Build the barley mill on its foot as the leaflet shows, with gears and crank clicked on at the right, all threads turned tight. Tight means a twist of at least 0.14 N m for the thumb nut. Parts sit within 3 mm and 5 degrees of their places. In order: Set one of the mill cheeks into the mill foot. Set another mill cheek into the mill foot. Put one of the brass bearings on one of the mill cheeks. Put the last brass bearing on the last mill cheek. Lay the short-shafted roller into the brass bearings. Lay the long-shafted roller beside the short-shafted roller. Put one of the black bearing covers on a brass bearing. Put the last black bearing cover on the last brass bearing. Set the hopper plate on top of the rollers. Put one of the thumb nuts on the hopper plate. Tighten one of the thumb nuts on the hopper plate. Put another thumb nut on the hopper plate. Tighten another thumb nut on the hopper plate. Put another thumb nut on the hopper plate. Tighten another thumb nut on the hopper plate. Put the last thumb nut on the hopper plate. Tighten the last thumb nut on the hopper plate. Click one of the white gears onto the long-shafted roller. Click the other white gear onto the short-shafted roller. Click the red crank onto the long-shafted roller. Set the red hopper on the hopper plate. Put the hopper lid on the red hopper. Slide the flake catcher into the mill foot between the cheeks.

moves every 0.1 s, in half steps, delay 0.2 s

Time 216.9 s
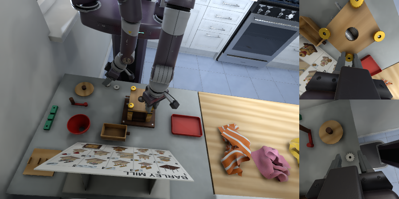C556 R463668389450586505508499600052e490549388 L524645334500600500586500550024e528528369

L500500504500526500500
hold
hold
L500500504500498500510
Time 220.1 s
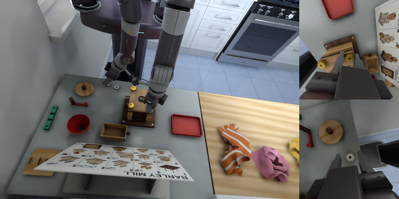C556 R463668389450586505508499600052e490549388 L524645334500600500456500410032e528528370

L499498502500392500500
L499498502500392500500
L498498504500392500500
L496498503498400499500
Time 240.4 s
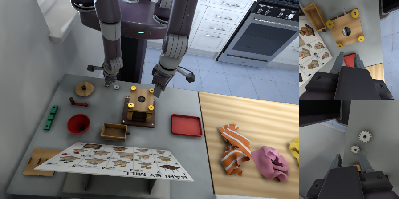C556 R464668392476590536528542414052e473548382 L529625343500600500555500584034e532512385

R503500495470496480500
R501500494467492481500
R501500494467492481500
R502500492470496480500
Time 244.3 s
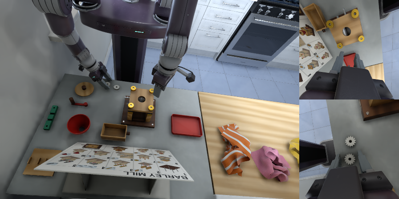C556 R468676389550587497492501400052e438560372 L529625343500600500555500584034e532511384

R499498502500500500460
R499498502500500500460
R499498502500500500490
R500498500500500500490
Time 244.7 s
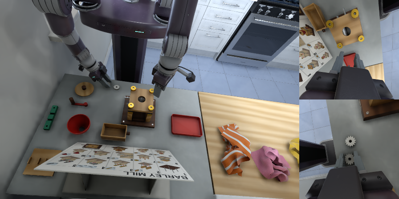C556 R468676389550587497492501400030e438560372 L530625343500600500555500584034e532511384

R500498500500500500490
hold
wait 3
R501482503
R501468503
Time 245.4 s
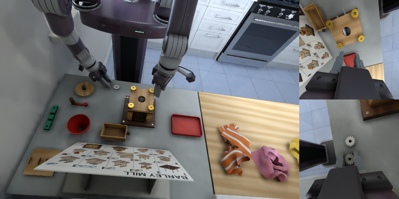C556 R468676389550587497492501400029e438560372 L530625343500600500555500584034e532511384

R501466503
R499474502503508499500
R499484502523540498500
R499494502545576496500
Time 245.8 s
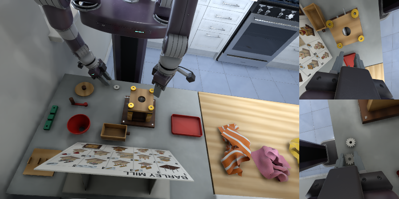C556 R468671389549587496492501400029e438555373 L530625343500600500555500584034e532511384

R502498501555594494500
R502500501555598494500
R501500503556600495500
R499498502555598494500
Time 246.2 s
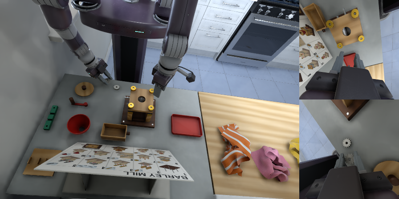C556 R468670389549587497442530424029e438553371 L529625343500600500555500584034e532511384

R499498502555598494500
R499500502555598492500
R501500503557600493500
R503498499553592493500
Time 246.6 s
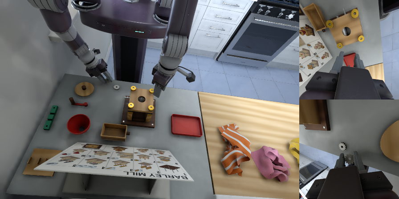C556 R468670389549587497413549496029e438554368 L530625343500600500555500584034e532511384

R507494490530564490500
R512490477505532487500
R519484463489518481500
R524482452486518475500
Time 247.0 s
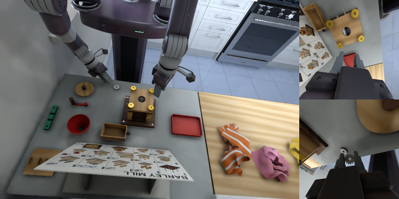C556 R469669387552585494431546555029e437556366 L530625343500600500555500584034e532511384

R527480446485518472500
R528478445484518470500
R528478445485518468500
R527478446485516468500
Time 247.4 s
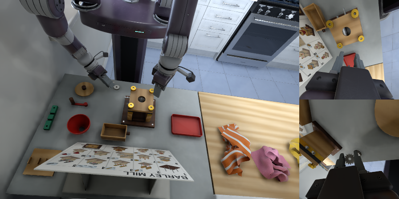C556 R474666377564574479447562558029e435558365 L529625343500600500555500584034e532511384

R526476448485516468500
R527474446486514466500
R528476449487512464500
R527476451489510465500
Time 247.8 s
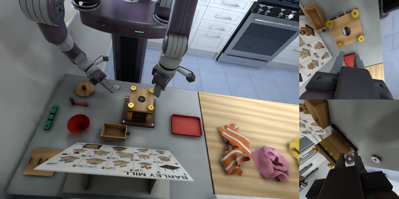C556 R480661365575555464471577557029e433563365 L529625343500600500555500584034e532511384

R524476456489510468500
R522478462490508470500
R518486473493504478500
R515490483495502488500
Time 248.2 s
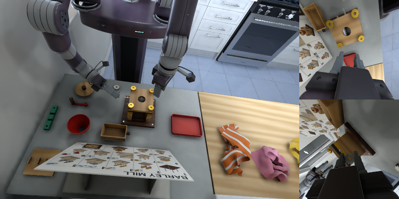C556 R486657355583533455494585552029e435570364 L529625343500600500555500584034e532511384

R508494493
hold
R500498500501500498500
hold
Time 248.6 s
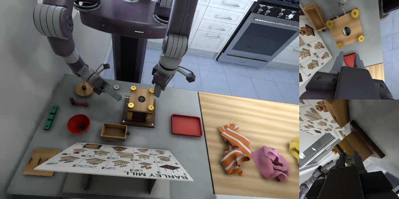C556 R488655352585525453502587550029e438574364 L530625343500600500555500584034e532511384

R499498502500500500500
hold
hold
R511498501
R521496499502500501500
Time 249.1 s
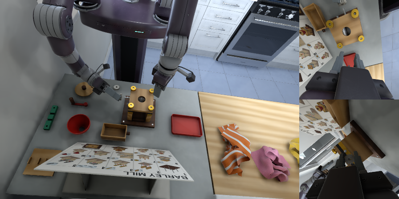C556 R488655352585525453502586550029e437574364 L530625343500600500555500584034e532511384

R527496500
R529498501
R531498500
R534498499
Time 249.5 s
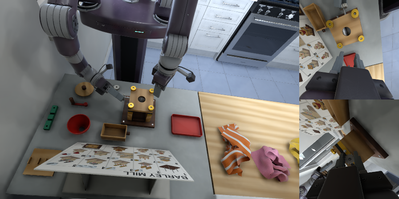C556 R493655351584526453502586551029e442573364 L530625343500600500555500584034e532511384

R530498497
R526500497
R527500496
R532502494
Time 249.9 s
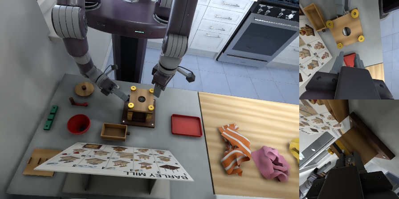C556 R498655351584526453502586551029e449573364 L529625343500600500555500584034e532511384

hold
hold
R517500497
R504498500
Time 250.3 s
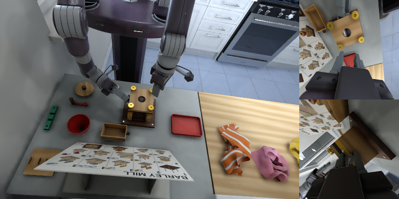C556 R498655351584526453502586551030e451573365 L528625343501600500555500584034e532511384

R496498503
R489496504
hold
hold
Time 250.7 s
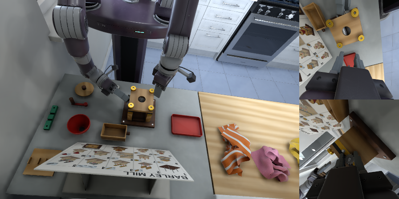C556 R498655351584526453502586551029e450573364 L530625343500600500554500584034e532511384

R496498504
hold
R496498504
R500498504
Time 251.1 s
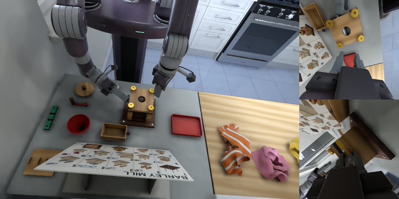C556 R497655351584526453502586551029e449573364 L530625343500600500555500584034e532511384

R505498503
hold
R503498504500500500511
R501498503
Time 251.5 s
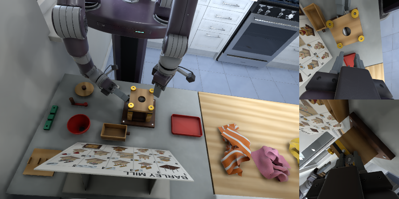C556 R498655351584526453502586551029e449573364 L529625343500600500555500584034e532511384

hold
hold
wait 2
R480498503
R462498505
